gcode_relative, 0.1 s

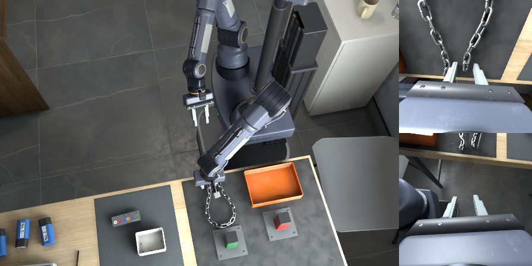R 276 180 873, 0 59 -81, 98 15 11, 38. L 293 418 795, 0 -1 -100, 100 0 0, 38. Camera 426 912 2319, -8 -43 -90, -98 19 0

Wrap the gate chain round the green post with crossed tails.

T2 G91 G1 X0.2 Y-0.6 Z-0.3 A-0.1 B0.1 C0.0 S0.0
